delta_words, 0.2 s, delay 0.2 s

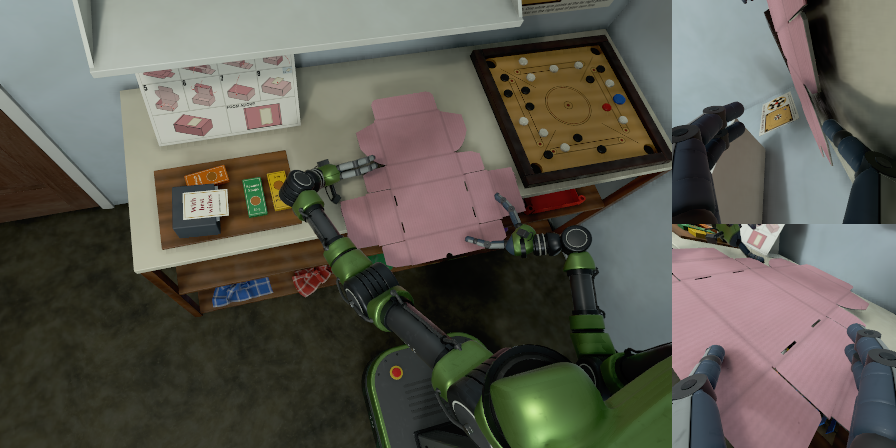R 530 1113 471, -71 27 65, 53 -39 75, 126, tips 0 -74 146, 12 73 147, -12 73 147. L 178 1075 618, 92 2 40, -22 85 48, 82, tips 0 50 145, 12 -49 146, -12 -49 146. Base. Camera 1900, 8 93 37, 100 -9 0

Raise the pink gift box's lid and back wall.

R down 6 tipaway 0t500499500i500501500m500500500 L down 1 near 1 tipaway 0 open 1t500500500i500500500m500500500 B500500500
